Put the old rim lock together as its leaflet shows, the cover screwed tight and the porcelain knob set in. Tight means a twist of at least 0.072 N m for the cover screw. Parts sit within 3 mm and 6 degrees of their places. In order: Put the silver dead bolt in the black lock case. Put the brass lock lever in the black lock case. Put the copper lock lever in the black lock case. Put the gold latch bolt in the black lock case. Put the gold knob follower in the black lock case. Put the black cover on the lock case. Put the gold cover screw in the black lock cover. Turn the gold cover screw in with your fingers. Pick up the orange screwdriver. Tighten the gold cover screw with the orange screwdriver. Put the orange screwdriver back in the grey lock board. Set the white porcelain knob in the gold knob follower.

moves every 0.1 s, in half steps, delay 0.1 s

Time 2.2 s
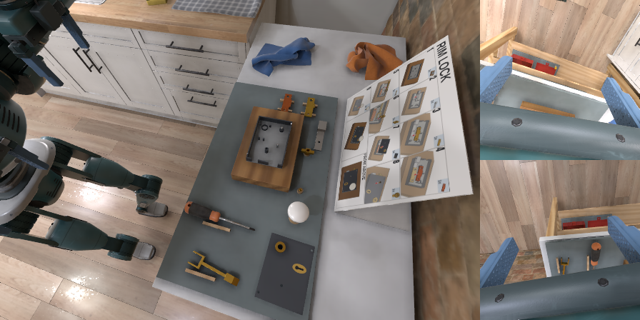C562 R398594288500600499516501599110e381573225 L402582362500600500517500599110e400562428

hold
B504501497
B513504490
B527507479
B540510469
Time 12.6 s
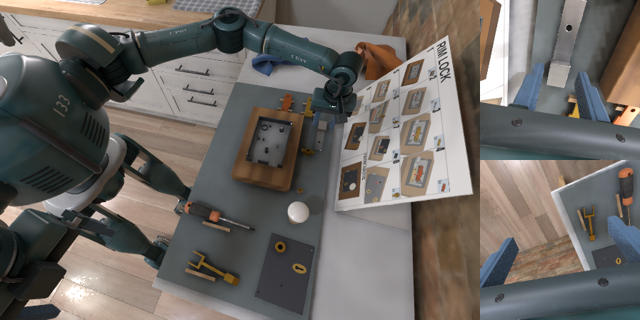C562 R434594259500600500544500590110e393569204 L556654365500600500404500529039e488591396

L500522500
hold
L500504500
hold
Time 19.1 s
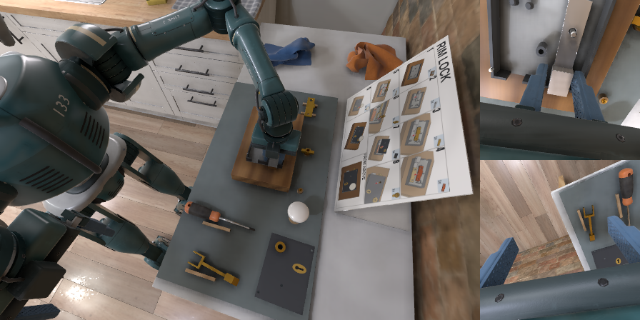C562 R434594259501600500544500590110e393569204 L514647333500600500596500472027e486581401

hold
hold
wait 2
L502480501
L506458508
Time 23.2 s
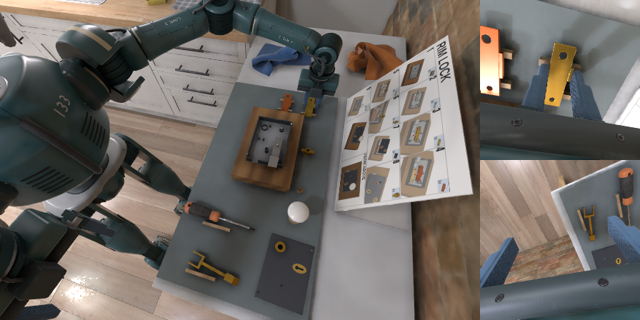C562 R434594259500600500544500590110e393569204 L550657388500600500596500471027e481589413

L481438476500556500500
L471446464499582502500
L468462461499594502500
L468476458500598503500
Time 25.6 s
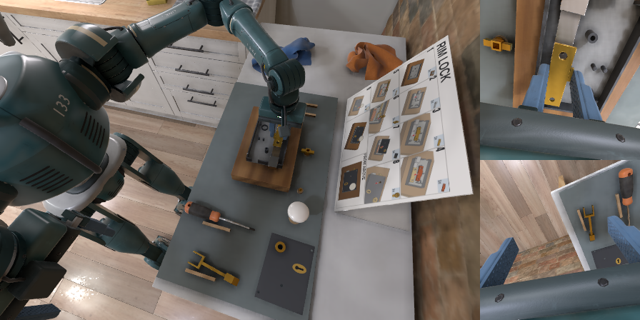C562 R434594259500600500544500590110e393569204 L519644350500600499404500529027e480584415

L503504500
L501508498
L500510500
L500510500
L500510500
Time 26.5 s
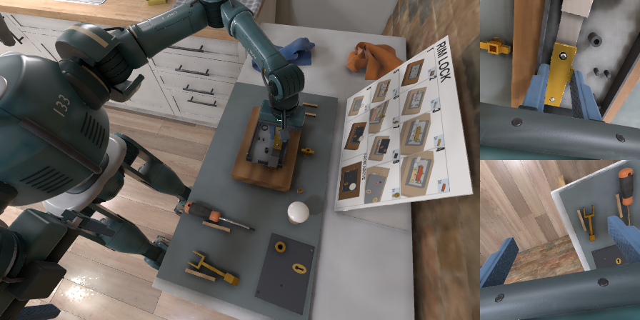C562 R434594259500600500544500590110e393569204 L519647350500600500404500529027e480585414

L500508500
L500506500
hold
L500500500
hold
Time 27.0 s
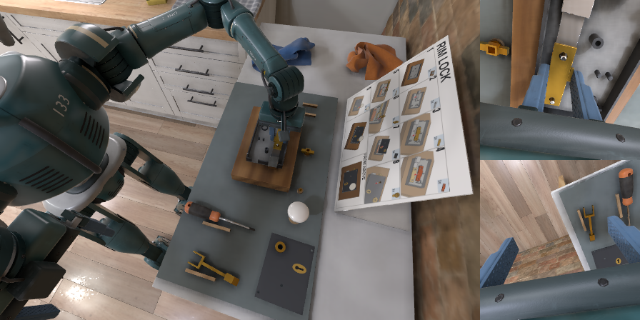C562 R434594259500600500544500590110e393569204 L519648350500600499404500529027e480585414

hold
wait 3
L500500500500500500515
L499500502500500500503
hold
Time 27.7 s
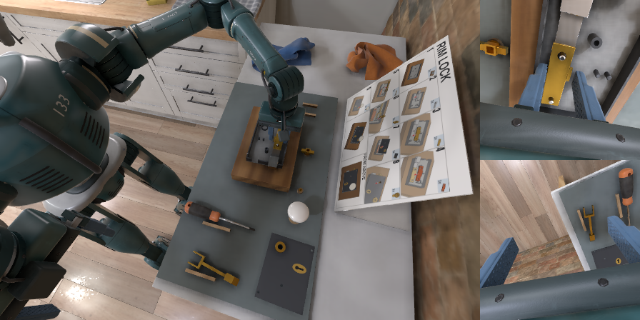C562 R434594259500600500544500590110e393569204 L518648350500600500404500529033e480585414

hold
hold
hold
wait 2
L500482500
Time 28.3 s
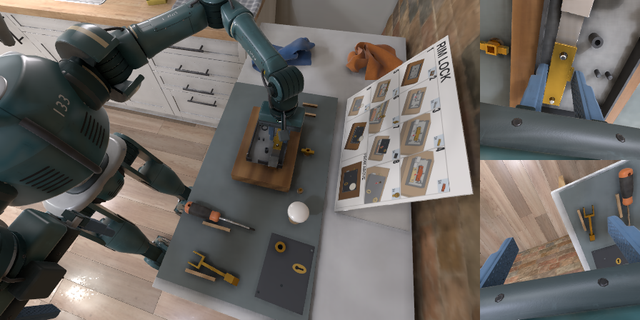C562 R434594259500600500544500590110e393569204 L519648350500600499404500528030e480585414

L502464504
L511452533
L519456570
L525478599502500501500
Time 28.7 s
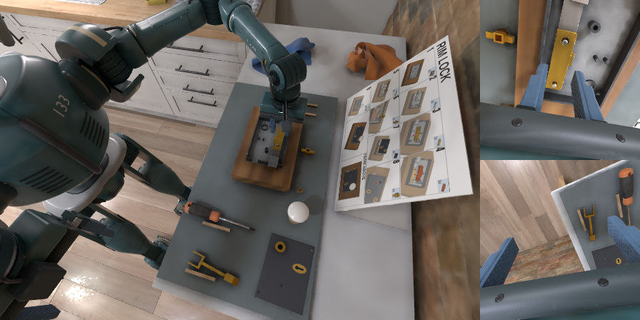C562 R434594259500600500544500590110e393569204 L520641355500600499404500529030e479584416

L528500613
L530518617
L530526614
L525538602
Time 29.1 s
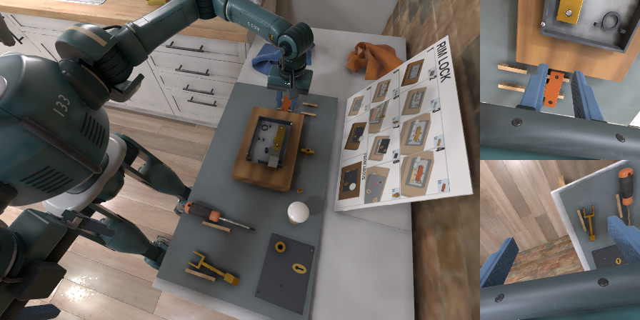C562 R434594259500600500544500590110e393569204 L526641378500600500404500529030e471586426

L521548585
L512546553
L506538524
L502522504
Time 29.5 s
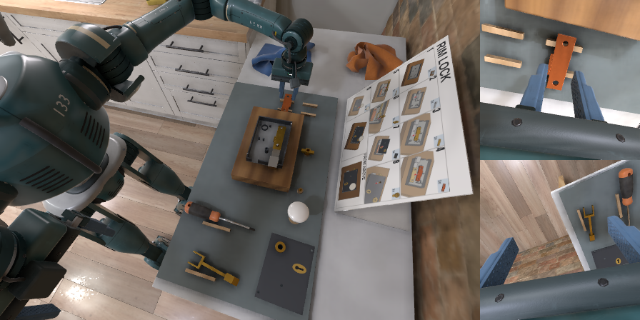C562 R434594259500600500544500590110e393569204 L530650392500600499404500529030e467589432

L500508500
hold
hold
L501508498501500498510
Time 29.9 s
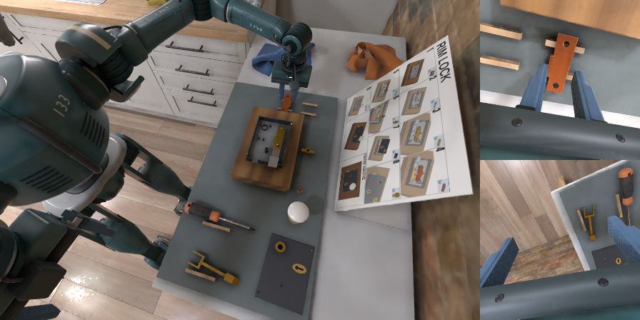C562 R434594259500600500544500590110e393569204 L530652393500600500404500529030e467590432

L501516498
L500520497
L498520499e504496495
L500518500
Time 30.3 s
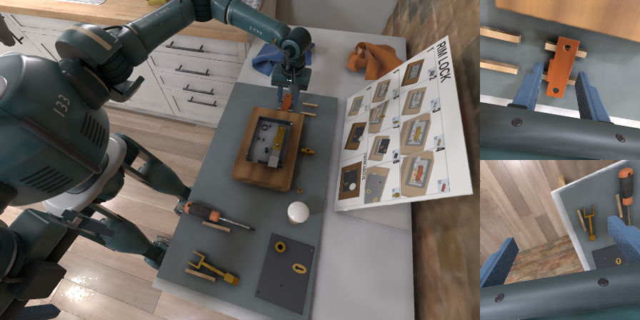C562 R434594259500600500544500590110e393569204 L530655392500600500404500529040e467590431

L501514498
L500510500
hold
hold
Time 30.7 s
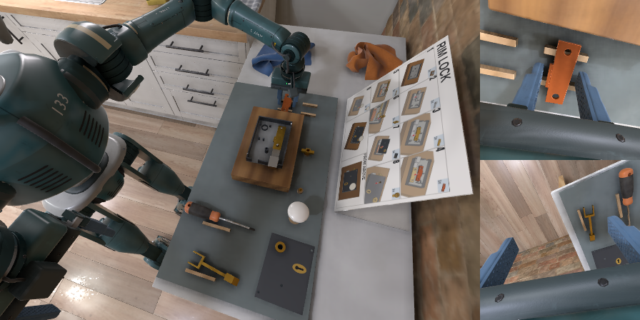C562 R434594259500600500544500590110e393569204 L530658392500600500404500529040e468590431

hold
L500500500500500500460
hold
hold
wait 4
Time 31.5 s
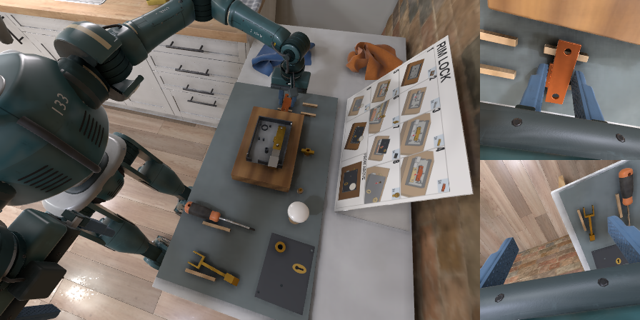C562 R434594259500600500544500590110e393569204 L530658392500600500404500529028e467590431

hold
L498488499500498500500
L500466497500494500500
L498446487500474500500
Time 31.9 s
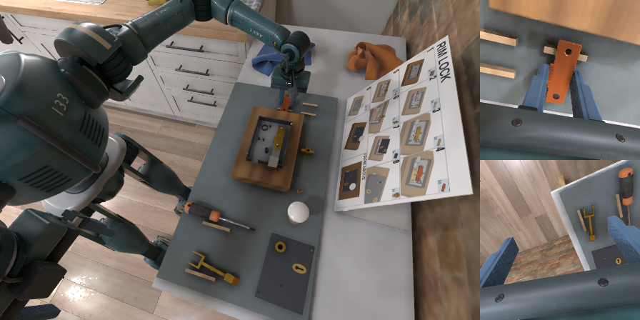C562 R434594259500600500544500590110e393569204 L530656392500600500404500528027e467589431

L494438473500440500500
L490446460500414500500
L489460455500402500500
L489470455500400500500
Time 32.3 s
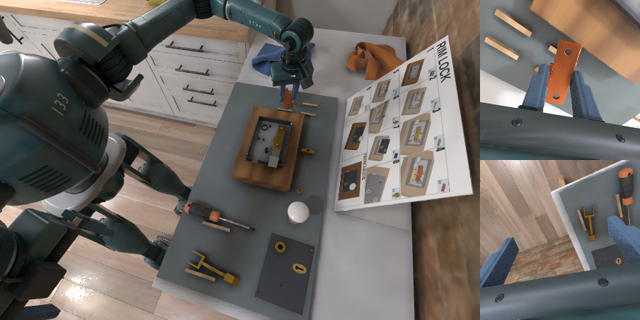C562 R434594259500600500544500590110e393569204 L529645386500600500402500482027e468588430

Re499500502 L489476455500398500500e512486486
L488478453500398497500e515486483
L487478454500398497500e515490483
L489478455500398500500e516490482
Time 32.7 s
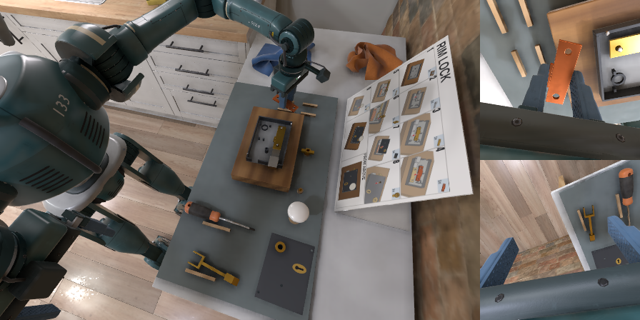C562 R434594259500600500544500590110e393569204 L526640377500600500438500421027e471585428

L489478455500398500500e513484482
L489478455498398499500
L489476455500398497500
L487476454500398500500
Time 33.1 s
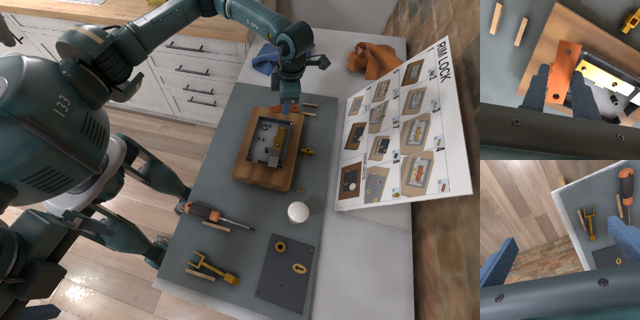C562 R434594259500600500544500590110e393569204 L523635368500600500506500400027e473583424

L487480454500398500500
L490482454500398500500
L489486455498398499500
L490508460498406499500e513490479
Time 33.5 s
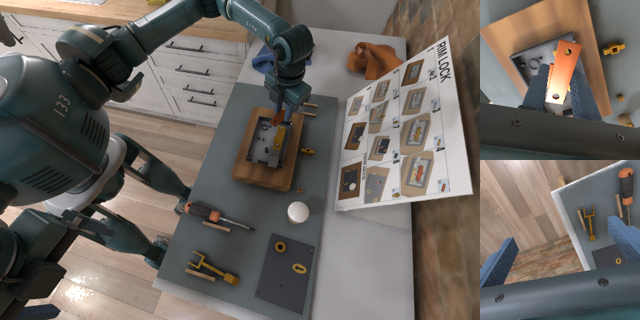C562 R434594259500600500544500590110e393569204 L521631358500600500571500430027e477581419

L491544468500424500500
L494562479500448500500
L497560492500476500500
L498540499
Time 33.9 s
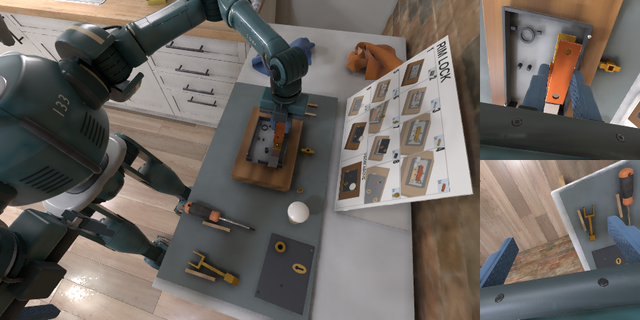C562 R434594259500600500544500590110e393569204 L519640352500600500596500471027e479581416

L500518500
L500504500
hold
hold
L500502500500498500500
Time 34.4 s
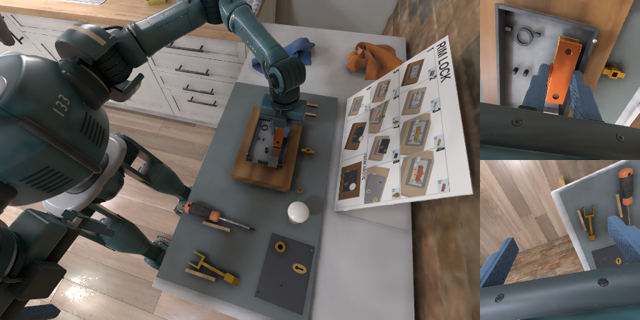C562 R434594259500600500544500590110e393569204 L519644352500600499596500471027e479583416

L501506498
L500508497
L498508499
L500508500
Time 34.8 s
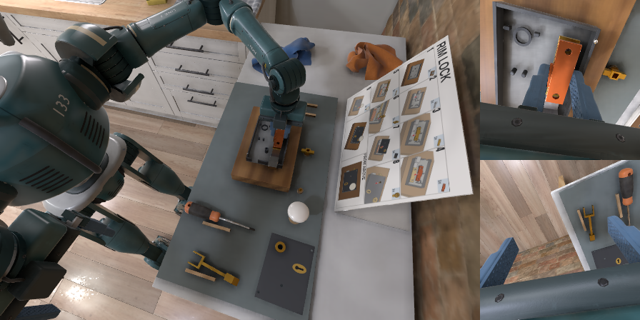C562 R434594259500600500544500590110e393569204 L519645352500600499596500472027e480583415

L502510501
L500510500
L500510500
L500506500
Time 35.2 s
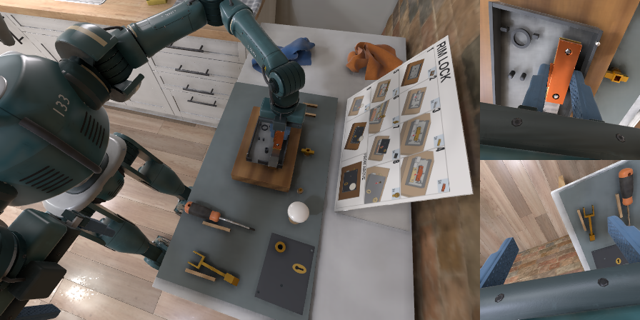C562 R434594259500600500544500590110e393569204 L519647352500600499596500472027e480584415

hold
L500500500
hold
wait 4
L500500500500500500514
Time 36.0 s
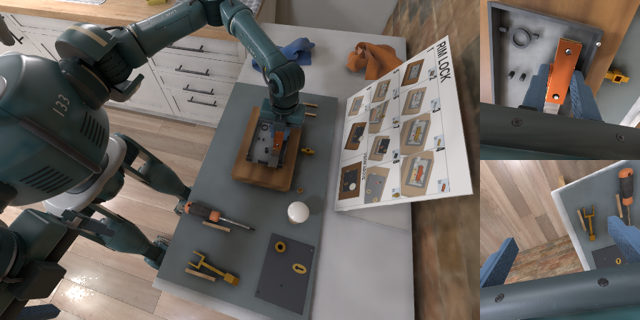C562 R434594259500600500544500590110e393569204 L519647352500600499596500472027e480584415

L500500500500500500503
hold
hold
hold
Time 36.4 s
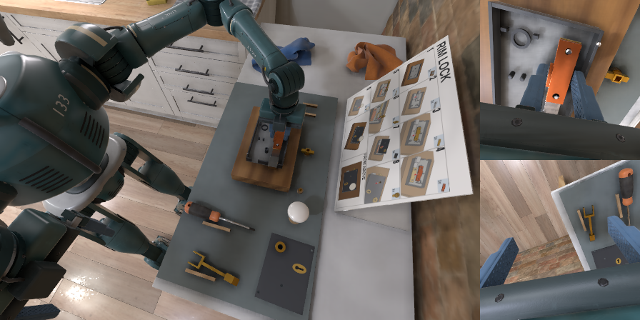C562 R434594259500600500544500590110e393569204 L519647352500600499596500472030e480584415

hold
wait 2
L498478499
L494456489500506500500
L480452450500526500500
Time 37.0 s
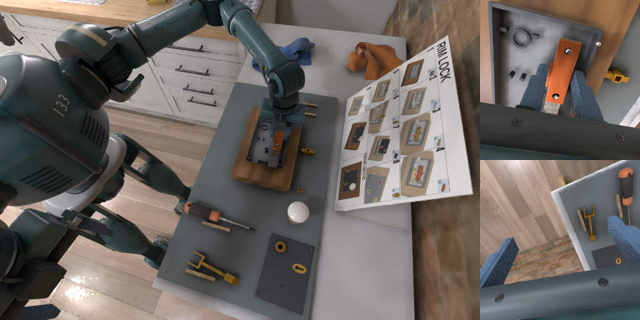C562 R434594259500600500544500590110e393569204 L519646352500600499596500472030e480584415

L463464409500548500500
L453486381500562500500
L449504373500566500500
L448516372500568500500e533492399
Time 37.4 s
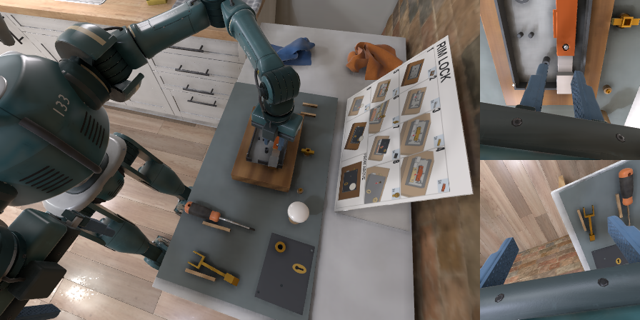C562 R434594259500600500544500590110e393569204 L513638336500600499584500446030e484581406

L446516370500568500500
L445516372500568500500
L447516373500568500500
L448516372500568500500
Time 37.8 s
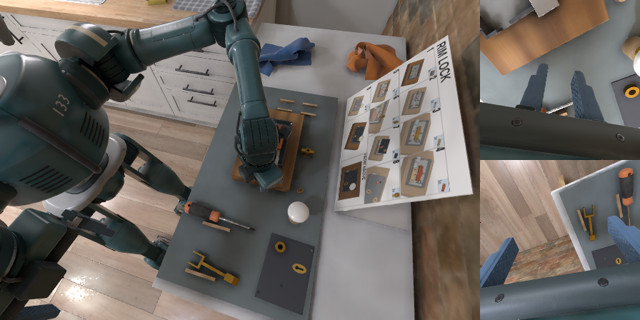C562 R434594259500600500544500590110e393568204 L501642310500600500548500412030e490580383

L447516373499568502500
L447516373497568500500
L448518374498568499500
L451520377498564499500
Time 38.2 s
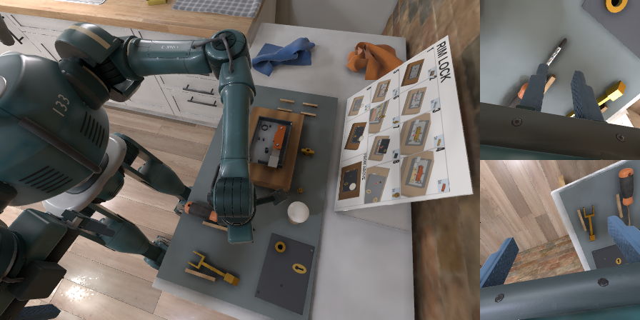C562 R434594259500600500544500590110e393568204 L490645283499600500501500400030e489583358

L455522388498558499500
L468524418498544499500
L481524452498526499500
L496516480498510499500
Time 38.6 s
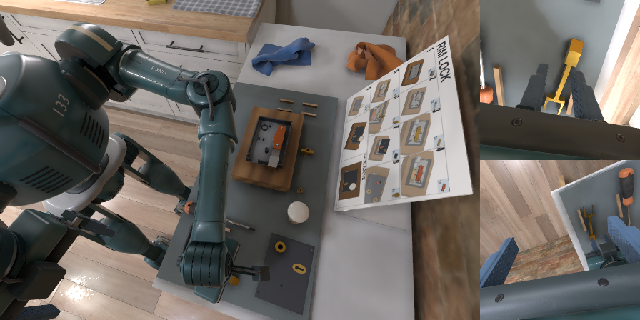C562 R434594259500600500544500590110e393568204 L481649261500600500460500408030e480588335

hold
hold
hold
L500500500
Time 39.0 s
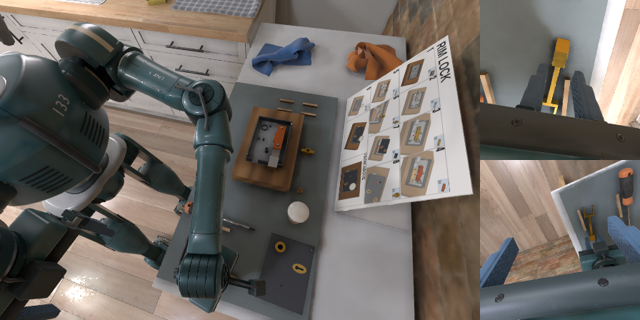C562 R434594259500600500544500590110e393568204 L480652258500600500456500410030e479589333

L500502500
L502510501
L502518504
L502526504502502501500
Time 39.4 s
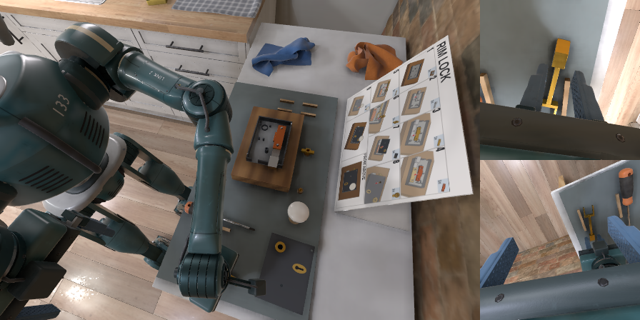C562 R434594259500600500544500590110e393568204 L480653259500600500456500410030e479589333

L500530503
L500528500
L500520500
hold
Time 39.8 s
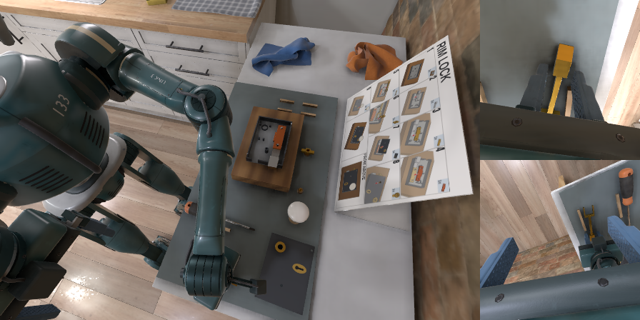C562 R434594259500600500544500590110e393568204 L480658259500600500455500410030e479592333

hold
L500500500
hold
L500500500500500500470
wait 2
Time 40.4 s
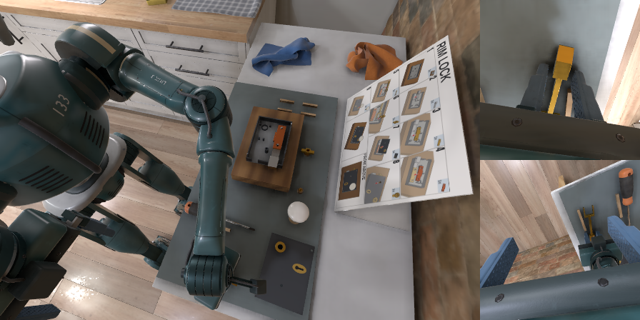C562 R434594259500600500544500590110e393568204 L480659259500600500455500410025e479593333

hold
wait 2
L500496500
L502478501
L503454508500504500500
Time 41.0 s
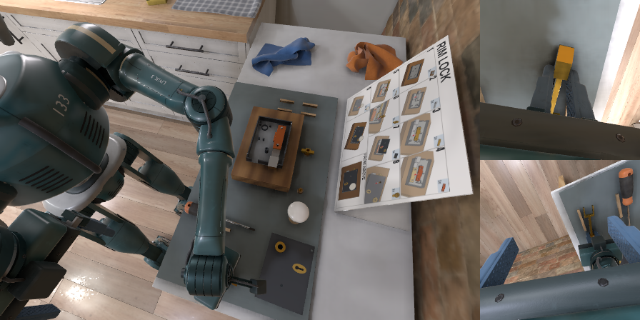C562 R434594259500600500544500590110e393568204 L480659259500600500455500410016e479593333

L511438542499522502500
L521434579499540502500
L531444610500556500500
L535460624502564501500
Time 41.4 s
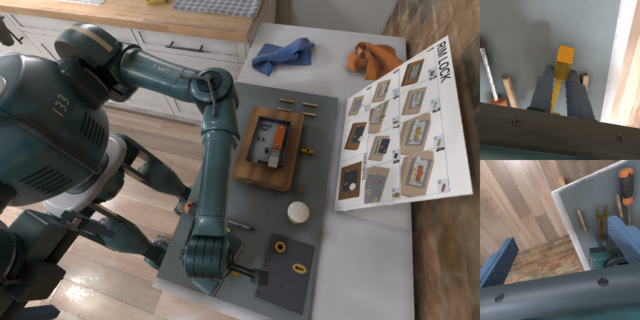C562 R434594259500600500544500590110e393569204 L483648267500600499443499418016e484587342

L535472632502568501500
L535474632502568501500e518482631
L535474632502568501500
L535474632503568503500
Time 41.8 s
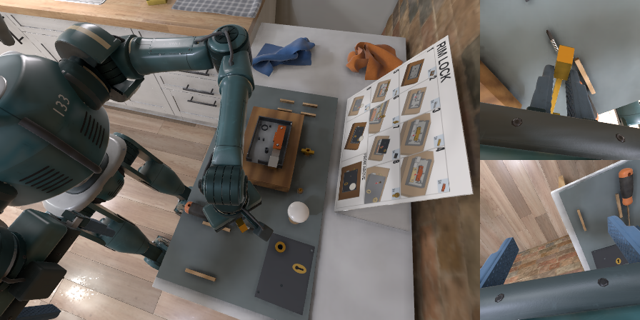C562 R434594259500600500544500590110e393569204 L490641293500600499412500453016e491582369

L537474634502568501500
L535478632502568501500
L532496627502566501500
L528516613502558501500
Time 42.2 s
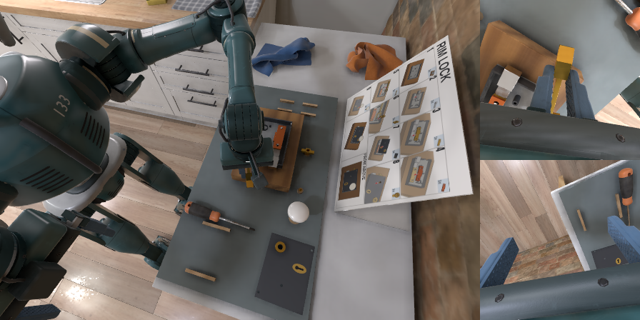C562 R434594259500600500544500590110e393569204 L497636320500600499400500499016e488582395

L519532572503538500500
L509536532
L502526507503504500500
L500510500
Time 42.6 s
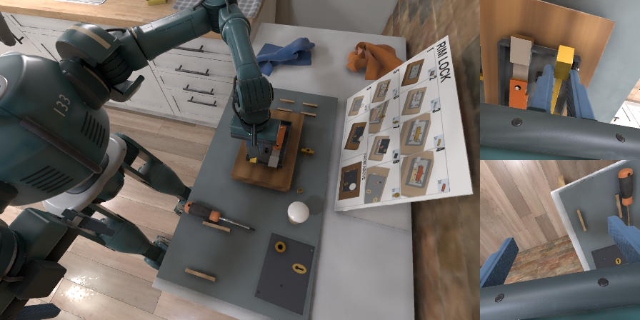C562 R434594259500600500544500590110e393569204 L501641336500600500404500528016e483586409

hold
hold
hold
L502504501
L502508501
